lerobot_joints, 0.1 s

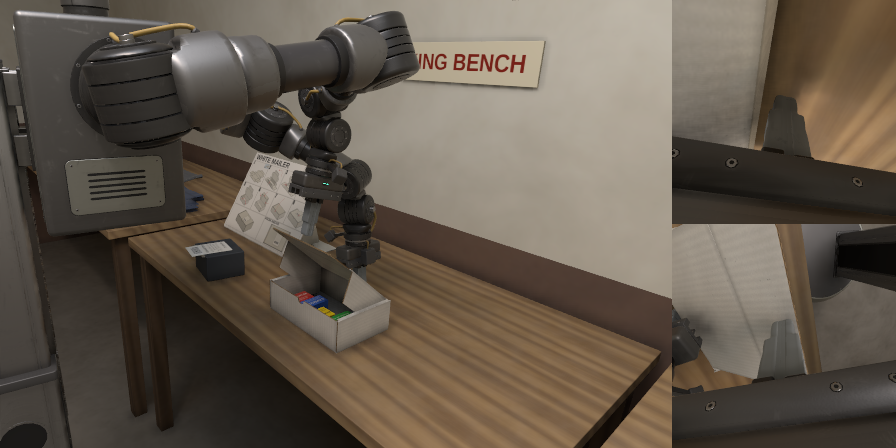R joints 101 -3 -111 92 -68 24 86, 433 0 245, -24 -3 -97, -96 -15 24, 0. L joints 77 -5 -121 45 -51 14 68, 606 30 49, 2 -14 -99, 99 15 0, 0. Torso joints 838. Base. Camera -41 -848 583, 51 80 -32, 85 -53 4
{"right_j1.pos": 101.2, "right_j2.pos": -3.0, "right_j3.pos": -111.4, "right_j4.pos": 92.2, "right_j5.pos": -68.2, "right_j6.pos": 24.2, "right_j7.pos": 86.1, "right_grip.pos": 0, "left_j1.pos": 76.9, "left_j2.pos": -5.3, "left_j3.pos": -121.4, "left_j4.pos": 45.2, "left_j5.pos": -51.3, "left_j6.pos": 13.7, "left_j7.pos": 67.5, "left_grip.pos": 0, "t1.pos": 837.8, "forward.pos": 0.0, "left.pos": 0.0, "turn_left.pos": 0.0}

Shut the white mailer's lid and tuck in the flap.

{"right_j1.pos": 101.0, "right_j2.pos": -3.0, "right_j3.pos": -111.4, "right_j4.pos": 92.4, "right_j5.pos": -68.1, "right_j6.pos": 23.9, "right_j7.pos": 86.2, "right_grip.pos": 0, "left_j1.pos": 76.9, "left_j2.pos": -5.2, "left_j3.pos": -121.3, "left_j4.pos": 45.6, "left_j5.pos": -51.3, "left_j6.pos": 13.4, "left_j7.pos": 67.6, "left_grip.pos": 1, "t1.pos": 837.8, "forward.pos": 0.1, "left.pos": 0.0, "turn_left.pos": 0.0}
